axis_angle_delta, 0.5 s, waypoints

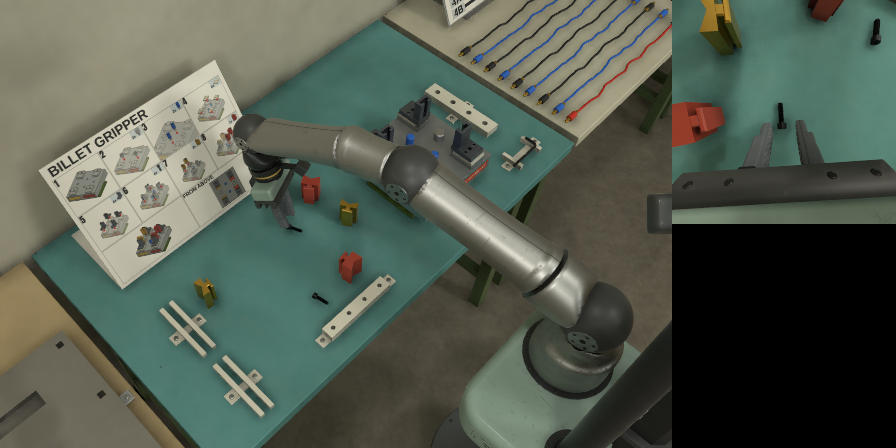R 657 136 42, -34 -2 -94, -45 88 15, 27. Base. Camera -17 663 1251, 40 -40 -82, -71 -71 0

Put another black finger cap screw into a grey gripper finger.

position: 0.0 0.0 -2.4; rotation: 0.42 -0.11 -0.90 0.7
base: 0.0 0.1 0.0
